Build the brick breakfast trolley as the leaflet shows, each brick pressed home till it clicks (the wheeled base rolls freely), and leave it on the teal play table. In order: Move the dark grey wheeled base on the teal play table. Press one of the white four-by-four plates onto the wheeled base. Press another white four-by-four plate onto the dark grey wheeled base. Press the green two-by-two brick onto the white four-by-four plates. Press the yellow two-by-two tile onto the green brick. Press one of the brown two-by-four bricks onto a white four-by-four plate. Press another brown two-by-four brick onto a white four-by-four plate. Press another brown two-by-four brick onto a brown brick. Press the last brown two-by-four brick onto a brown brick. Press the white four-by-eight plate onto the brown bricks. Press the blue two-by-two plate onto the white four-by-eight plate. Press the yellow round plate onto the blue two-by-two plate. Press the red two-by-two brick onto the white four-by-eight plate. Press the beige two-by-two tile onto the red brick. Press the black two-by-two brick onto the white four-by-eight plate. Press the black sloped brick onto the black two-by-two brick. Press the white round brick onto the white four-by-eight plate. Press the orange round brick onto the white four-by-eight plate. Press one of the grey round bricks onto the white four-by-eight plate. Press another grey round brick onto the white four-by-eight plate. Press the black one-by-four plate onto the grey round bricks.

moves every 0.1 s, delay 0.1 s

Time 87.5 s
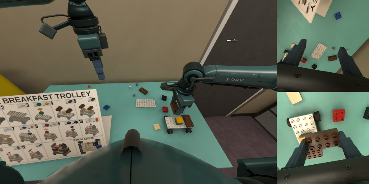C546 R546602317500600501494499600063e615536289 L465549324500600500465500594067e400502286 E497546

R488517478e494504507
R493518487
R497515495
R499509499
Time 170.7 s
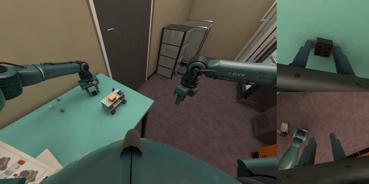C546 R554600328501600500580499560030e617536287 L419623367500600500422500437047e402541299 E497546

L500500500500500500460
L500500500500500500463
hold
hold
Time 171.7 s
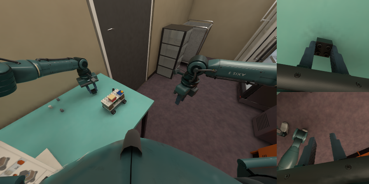C546 R555599328501600500580499560030e617535287 L421614366500600500423500436030e401535298 E497546

L535467488500492500500
L542472485499492500500
L546476483499492500500e509480503
L547479483500492500500e511480503
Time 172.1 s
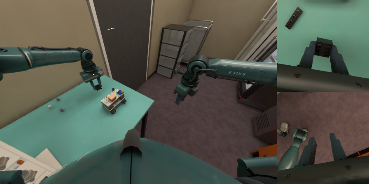C546 R555600328501600500580499560030e617535287 L437602360500600500431500427030e402526298 E497546

L546480483500492500500e513483504
L545482484499492499500e515487505
L540485486499493499500e516487505
L533489488500495500500
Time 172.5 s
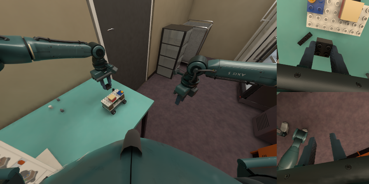C546 R554600328501600500580499560030e617535287 L456594354500600500440500420030e408520300 E497546

L521498492
L511506496
L504507498
hold
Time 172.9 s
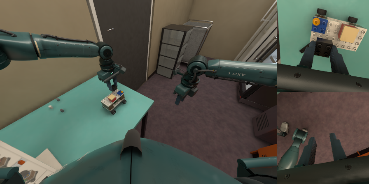C546 R554600328501600500580499560030e617535287 L462595351499600500442500419030e411519301 E497546

hold
hold
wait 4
L499509501
L498516501
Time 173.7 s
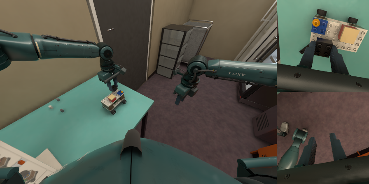C546 R554600328501600500580499560030e617535287 L462595351500600500441500419030e411520301 E497546

L499515499
L500508499
L501503499
hold
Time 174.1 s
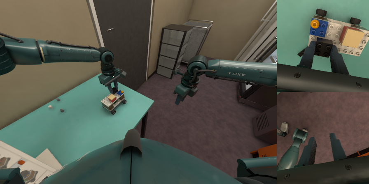C546 R555600328501600500580499560030e617535287 L462600351500600500442500419030e411522302 E497546

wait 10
L501500500
hold
hold
hold
hold
hold
hold
L500501500
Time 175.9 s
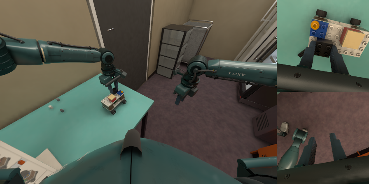C546 R555600328501600500580499560030e617535287 L462600351500600500442500419030e411522302 E497546

L500503500
L500506500
L500507500
L500509500
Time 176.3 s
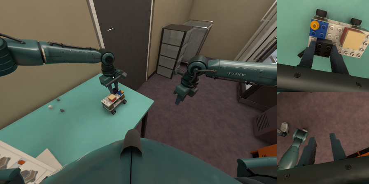C546 R554600328501600500580499560030e617535287 L462601352500600501442500419030e411523302 E497546

L500512499
hold
hold
hold
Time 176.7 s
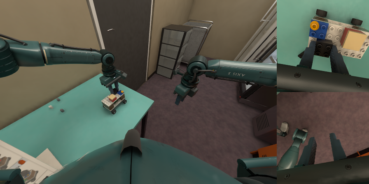C546 R554600328501600500580499560030e617535287 L462602352500600501442501419030e412523302 E497546

L499505498
L499501498499500500510
L499500499499500500505
L500499500
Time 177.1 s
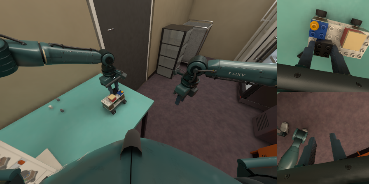C546 R555600328501600500580499560030e617535287 L462602351500600500442500419036e411523302 E497546

hold
hold
hold
L500487500
L498474500e498484495
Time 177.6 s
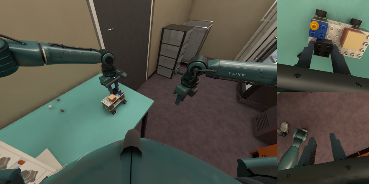C546 R555600328501600500580499560030e617535287 L462602351500600500442499419035e411522302 E497546

L487466497500497500500
L475466493500494500500
L463469490500493500500
L457473487500493500500
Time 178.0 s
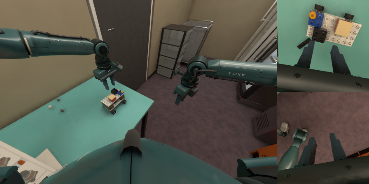C546 R555600328501600500580500560030e617535287 L455588349500600500446500416035e403515295 E497546

L454477486500493500500e467490472
L453479486500493500500e470492471
L453480486499493500500e472495471
L452481486499493501500
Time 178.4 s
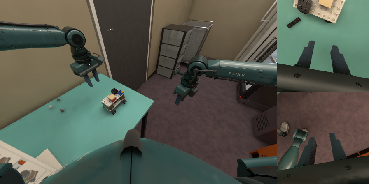C546 R555600328500600500580500560030e617535287 L435578343500600501455501411035e389512282 E497546

L452480487500493501500
L452480486500493500500
L453480486499493500500
L453480486499493501500e484502473
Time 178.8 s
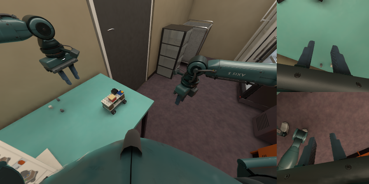C546 R555600328500600500580500560030e617535287 L415569337500600500464501407035e379513269 E497546

L452480487500492501500e486502474
L452480487500492500500e487504475
L452481486500493500500
L452480486500493501500
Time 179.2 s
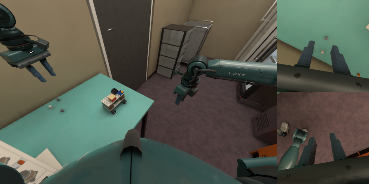C546 R555600328501600500580500560030e617535287 L395561331501600500475501403035e373515259 E497546

L454480487500493501500
L456481487499493501500
L461484489499494500500
L467486491500495500500e498499493
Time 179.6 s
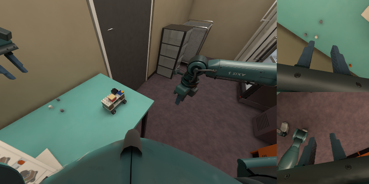C546 R555600328501600500580500560030e617535287 L378553326500600500484500401035e371517254 E497546

L475489493500496501500e500496495
L482493495
L491496498500499501500
hold
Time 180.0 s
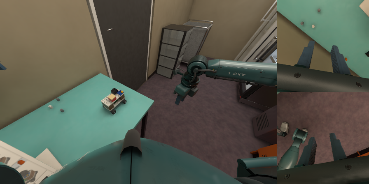C546 R555600328501600500580499560030e617535287 L366548323500600500490500401035e370516251 E497546

L500500500
hold
hold
hold
R501500490
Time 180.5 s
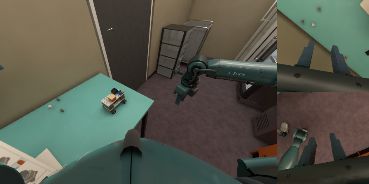C546 R555600328501600500580499560030e617535287 L366548323500600500490500401035e370516251 E497546

R501500479
R502500469
R502500465
R502500466
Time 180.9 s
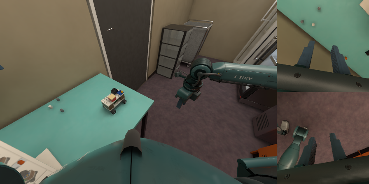C546 R555600319501600500580499560030e621536281 L366548323500600500490500401035e370516251 E497546

R501500470
R501500477
R501500484
R501500492
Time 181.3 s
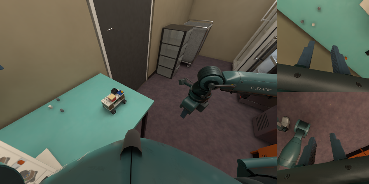C546 R556600307500600501580499560030e624537276 L366548323500600500490500401035e370516251 E497546

hold
hold
hold
B499502505
B495506517
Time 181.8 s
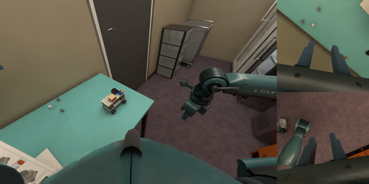C546 R556600306501600500580500560030e624537276 L366548323500600500490500401035e370516251 E497546

B491511535
B487516551
B484519561
B483520564
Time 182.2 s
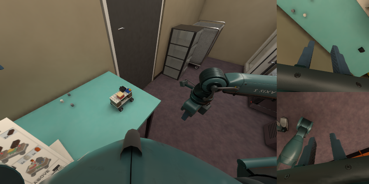C546 R556600306500600500580500560030e624537276 L366548323500600500490500401035e370516251 E497546

R500500499 B484519561
B486516552
B490512538
B495506519
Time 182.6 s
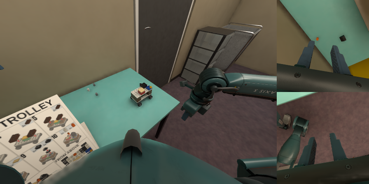C546 R556600306501600500580499560030e623537277 L366549323500600500490500401035e370516250 E497546

B499504511
B500508519
B499516537
B497524554
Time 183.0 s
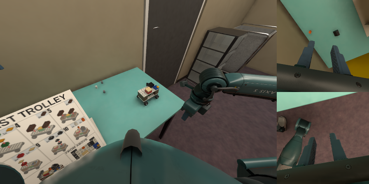C546 R556600306500600500580500560030e622537278 L366548323499600500490500401035e368516249 E497546

B496528563
B496528565
B496526560
B497521549
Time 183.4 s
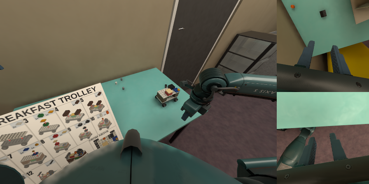C546 R556600306501600500580500560030e622537278 L366549323500600500490500401035e368516248 E497546

B498515534
B499507516
hold
hold
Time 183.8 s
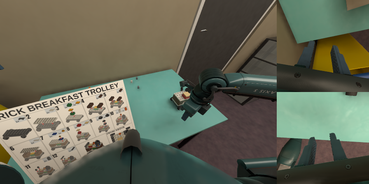C546 R556600306501600500580499560030e625537276 L366549323500600500490500401035e371516251 E497546

hold
hold
hold
hold
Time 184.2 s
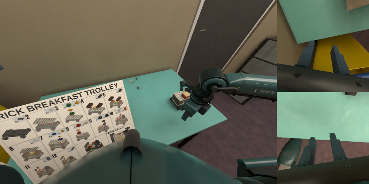C546 R556600306501600500580499560030e624537276 L366548323500600500490500401035e370516251 E497546

L505510503500505500511
L511521505500511500500
L515529507500515500500
L517532508500517500500
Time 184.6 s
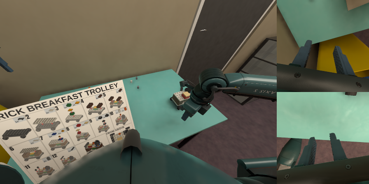C546 R556600306501600500580500560030e624537276 L369554324500600500480500402046e370518252 E497546

L518534509500518500500
L518534509500519499500
L518534509500519499500
L518534509500518500500
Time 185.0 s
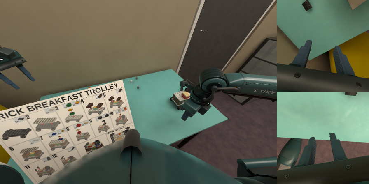C546 R556600306501600500580499560030e624537276 L377570328500600500451500413046e369522254 E497546

L518534509500518500500
L518533509500518500500
L518533509501518499500
L518534509501518499500
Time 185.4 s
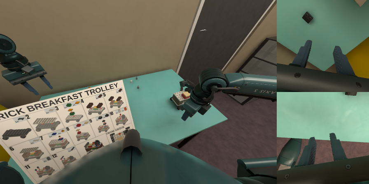C546 R556600306501600500580499560030e624537276 L385585332500600500430500429046e371524259 E497546

L518534508500518500500
L518534509500519500500
L518533509500518500500
L517533509500518500500
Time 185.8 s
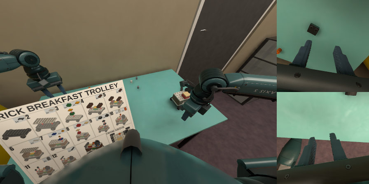C546 R556600306501600500580499560030e624537276 L392599336500600500413500450046e373528266 E497546

L516532508501517500500
L514530506501515499500
L509524504500509499500
L504518502500503500500
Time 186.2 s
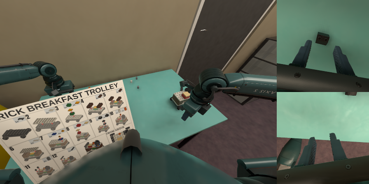C546 R556600306501600500580499560030e624537276 L398612339500600500405500469046e376532272 E497546

L501509500
L500503500
hold
hold
hold
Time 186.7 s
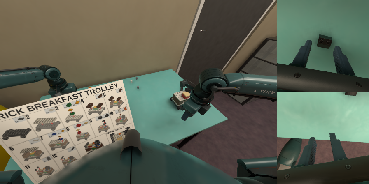C546 R556600306501600500580500560030e624537276 L398614339500600500405500469046e376533273 E497546

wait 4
L498509501
L496518503500501500500
L497521502
L499517502
